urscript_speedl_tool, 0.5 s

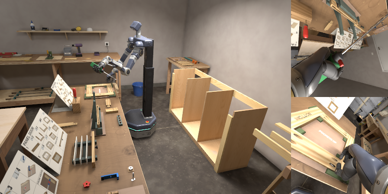R -443 837 2233, 0 100 0, -97 0 -26, 5, tips 17 33 106, 18 62 108, 6 43 74, -10 40 66, -21 39 60. L -411 468 1579, 1 -36 -93, 43 -84 33, 0, tips 16 -37 120, 21 -51 123, 5 -43 120, -12 -46 120, -30 -57 109. Base. Camera 924, 1 42 91, 100 -3 0

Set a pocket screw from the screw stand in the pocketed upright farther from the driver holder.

speedl(in_tool([-0.068, 0.019, -0.008, -0.01, 0.01, 0.16]), a=5) # right
rq_move(151) # right
set_thumb([-0.006, -0.045, 0.025]) # right
set_index([-0.007, 0.056, 0.032]) # right
set_middle([0.000, 0.000, 0.000]) # right
set_ring([0.000, 0.000, 0.000]) # right
set_little([0.000, 0.000, 0.000]) # right
speedl(in_tool([0.000, 0.000, 0.000, 0.00, 0.00, 0.00]), a=5) # left
rq_move(255) # left
set_thumb([0.000, 0.000, 0.000]) # left
set_index([0.000, 0.000, 0.000]) # left
set_middle([0.000, 0.000, 0.000]) # left
set_ring([0.000, 0.000, 0.000]) # left
set_little([0.000, 0.000, 0.000]) # left
set_base([0.000, 0.000, 0.000])
